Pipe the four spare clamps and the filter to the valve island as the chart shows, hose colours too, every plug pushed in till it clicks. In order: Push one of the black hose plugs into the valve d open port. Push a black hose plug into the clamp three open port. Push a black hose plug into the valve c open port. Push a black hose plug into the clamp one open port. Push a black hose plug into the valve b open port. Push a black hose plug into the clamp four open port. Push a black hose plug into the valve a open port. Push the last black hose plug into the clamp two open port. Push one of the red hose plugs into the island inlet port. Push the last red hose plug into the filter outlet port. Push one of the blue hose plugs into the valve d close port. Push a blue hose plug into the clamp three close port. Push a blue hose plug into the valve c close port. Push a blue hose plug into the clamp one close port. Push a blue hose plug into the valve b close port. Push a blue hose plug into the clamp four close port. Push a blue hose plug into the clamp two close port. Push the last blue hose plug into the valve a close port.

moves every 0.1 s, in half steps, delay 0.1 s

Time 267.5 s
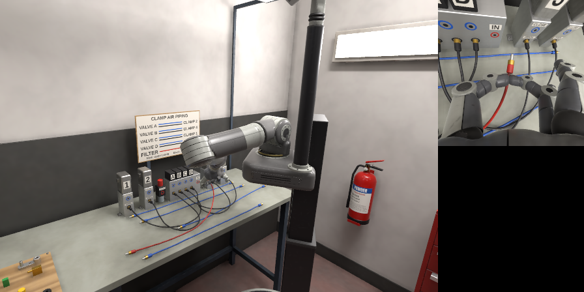C516 R488661604484577562581475553000t500486659i530595677m500504661r470595676e483580469

R473532526
R489520515500498502500
hold
R500500500
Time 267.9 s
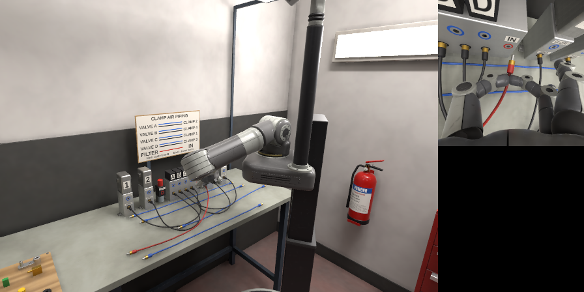C516 R483666608479576561577474558000t500486659i530595677m500504661r470595676e483586472

hold
R500500502
hold
hold
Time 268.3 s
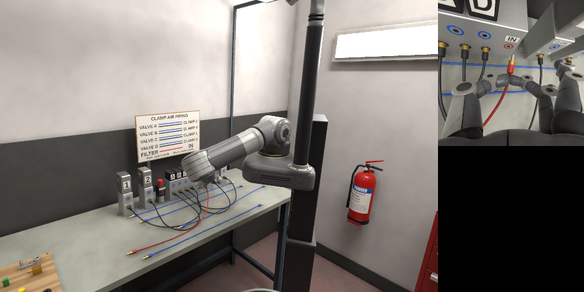C516 R483666608479576562577474558000t500486659i530595677m500504661r470595676e483586472

R500498502
hold
hold
hold
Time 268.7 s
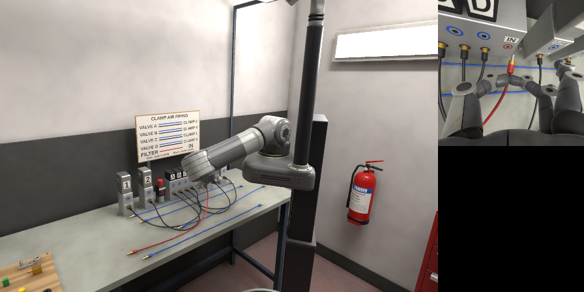C516 R483666608479576562577474558000t500486659i530595677m500504661r470595676e483586472

hold
hold
R500500500501498496500
R498500500504494489500
